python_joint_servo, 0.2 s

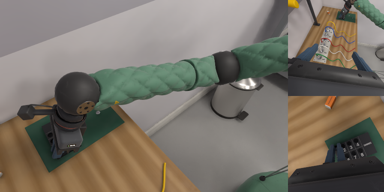R joints 55 10 -43 74 -142 83 9, 1003 18 26, 40 23 -89, 50 -87 0, 9. L joints -2 133 -15 136 39 4 -117, 602 372 261, 61 -47 -64, -68 -72 -11, 110. Torso joints 607. Camera 773 230 527, 3 -64 -76, -100 -8 3
right.servo_j([0.957, 0.178, -0.747, 1.284, -2.483, 1.446, 0.154])
right.gripper.move(0.009)
left.servo_j([-0.043, 2.319, -0.267, 2.380, 0.672, 0.069, -2.049])
left.gripper.move(0.110)
torso.move(0.607)

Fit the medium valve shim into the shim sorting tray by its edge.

right.gripper.move(0.030)
